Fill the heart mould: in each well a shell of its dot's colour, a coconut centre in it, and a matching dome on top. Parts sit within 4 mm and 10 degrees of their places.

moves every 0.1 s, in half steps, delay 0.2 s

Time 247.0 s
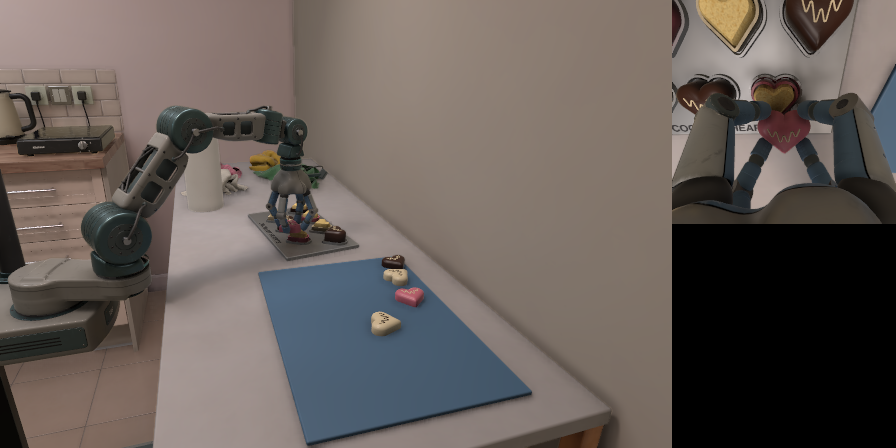C522 R466614543500600499466499406051t500466657i535500657m500536657r465500658e413541495

R500500500
R505502504
R512502513
R519504521
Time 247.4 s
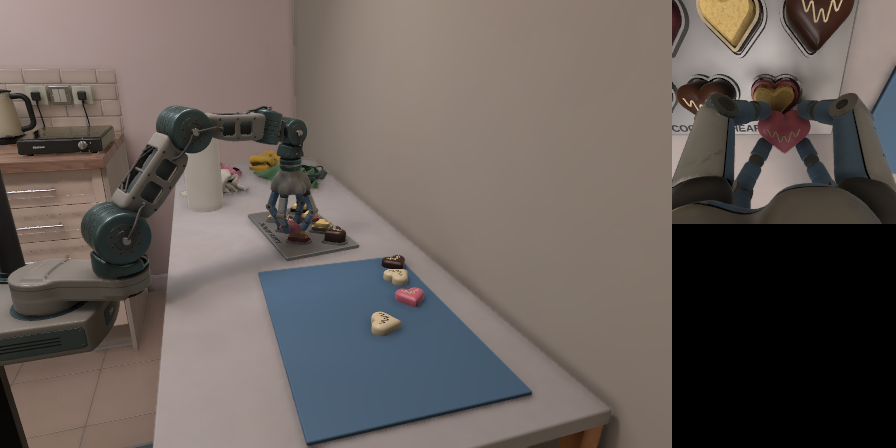C522 R466614543500600500466500406051t500466657i535500657m500536657r465500658e413541495

R521506525500502500500
R520510522i495501498m501493498r507501498
R515512516i495501498m501493498r506501498
R509514511i495501498m501493498r506501498
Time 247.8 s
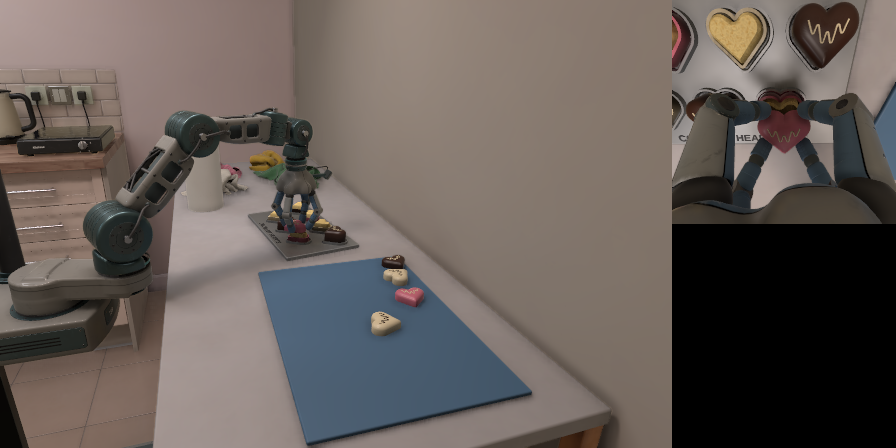C522 R470615547500600500465500406051t500466657i535500657m500536657r465500658e416544499

R505514504i495501499m501493498r507501498
R500514500i495501499m501493498r507501498
R498514499i495501499m501493498r507501498
R500510500i495501499m501493498r506501498
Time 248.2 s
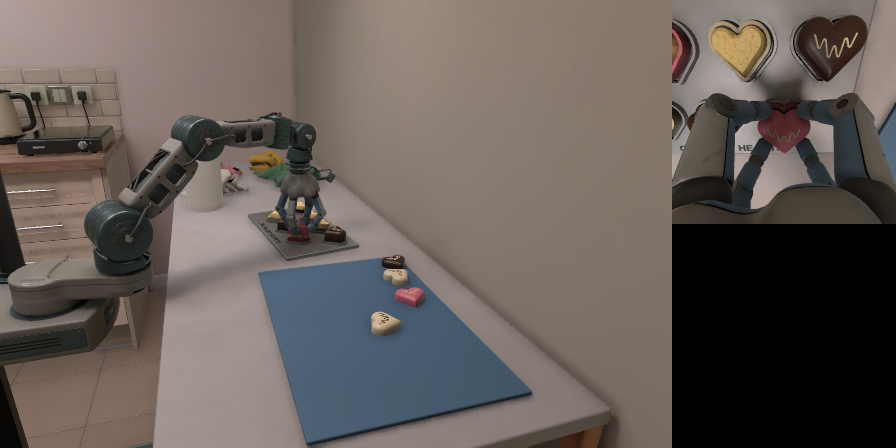C522 R472617549500600500465500406051t500466657i535500657m500536657r464500657e418547502

Ri495501499m501493498r506501498
R500500500i495501498m501493498r506501498
Ri495501498m501493498r506501498
Ri495501498m501493498r506501498
Rt500502499i496501499m501495498r505501498
R500500500t500501500i499500500m500498500r502500500
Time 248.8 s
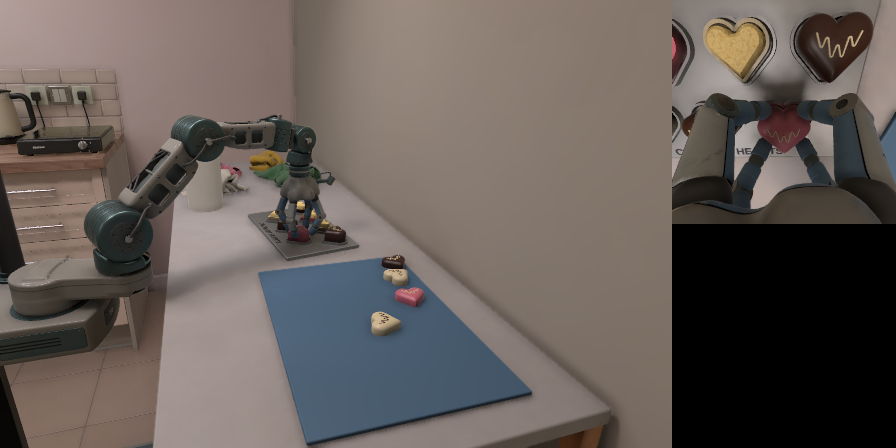C522 R472619549500600500465500406051t500466657i535500657m500536657r464500657e418547502

R500502500t500499500i501500500m500501500r499500500
Rt500497500i503500500m500503500r497500500
Rt500496500i504500500m500504500r496500500
hold
Rt500498500
Rt500498500
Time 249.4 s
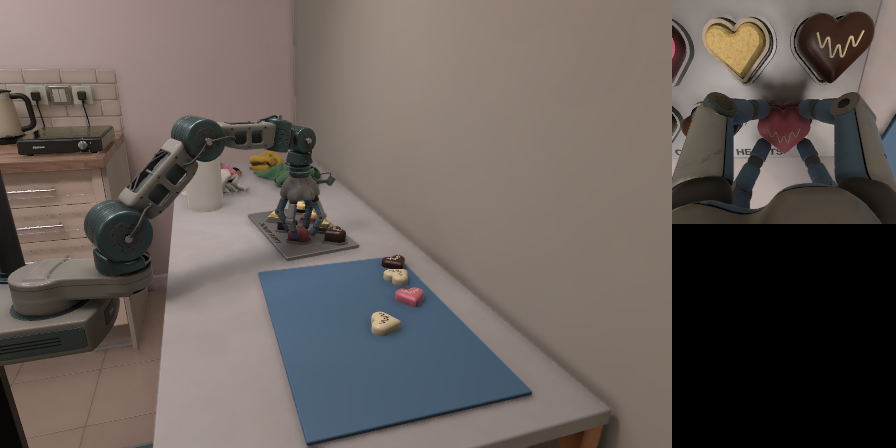C522 R472620549500600500465500406057t500463657i538500657m500538658r462500657e418547502

R500488497i501500500
R501468496500498500500
R510450482498490499500
R526446459493478496500
R541454433490466494500t500488500i512500500m500512500r488500500
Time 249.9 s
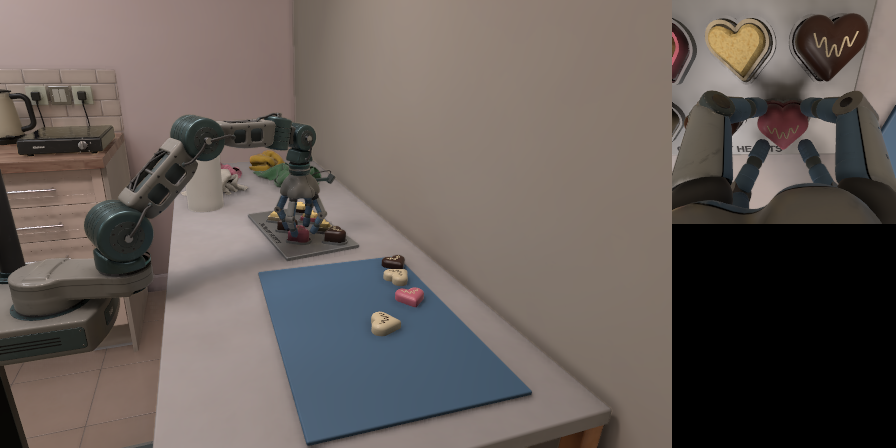C522 R472617548500600500466500406061t500460657i540500657m500540658r460500658e417546502

R548470415488456492500t500483500i517500500m500517500r483500500
R549484402486452488500i515500500
R548494397485450487500
R551498394486448486500
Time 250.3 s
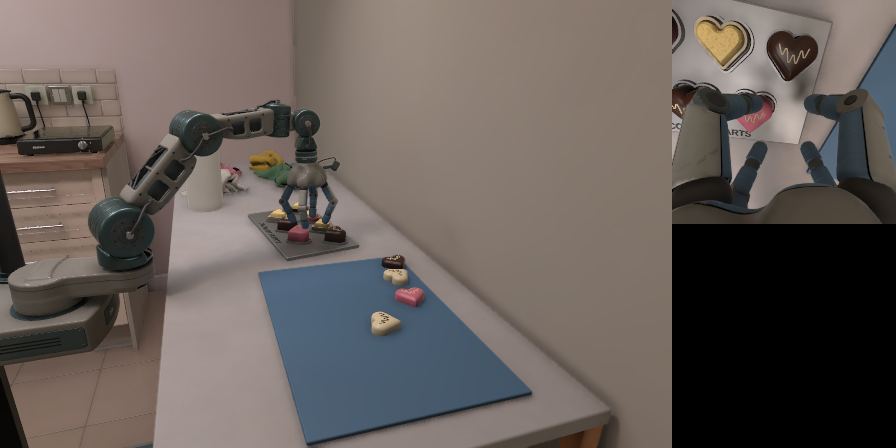C522 R480607536504600495487496401080t500450657i549500658m500549658r451500658e416544504

R552498395487448484500m500502500
R550496398490448484500r499500500
R548494399491448482500
R548494399494450482500
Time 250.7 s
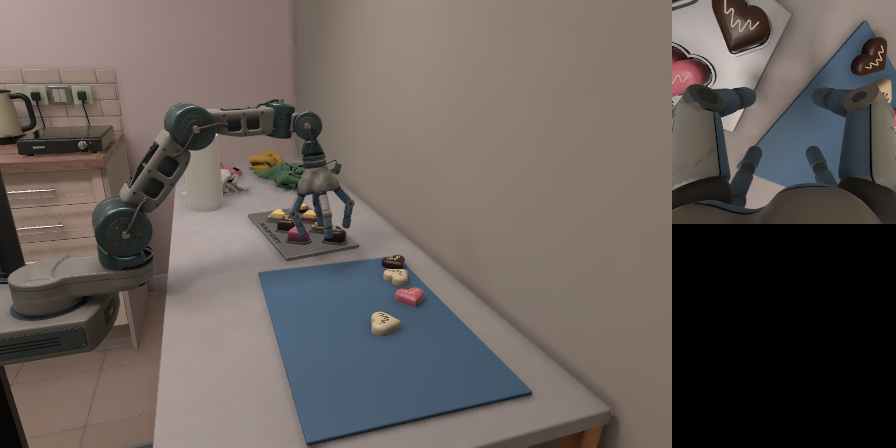C522 R491606515517598490523487404095t500443657i557500658m500557658r443500658e415539496

R547494398496450483500
R544496396497448482500
R544496396500448482500
R542494394503448481500
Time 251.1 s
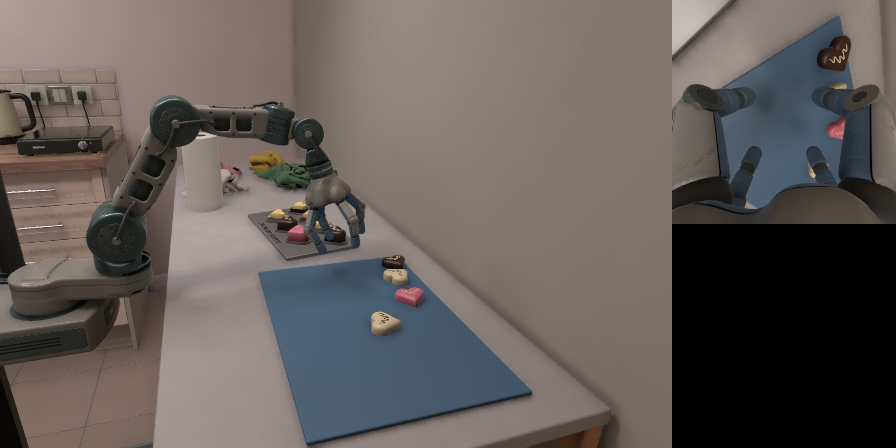C522 R502605494532595495554477419096t500443657i557500658m500557658r443500658e412534479

R541494393504448483500
R542498392506448484500
R542504392507448482500
R538514396509450484500
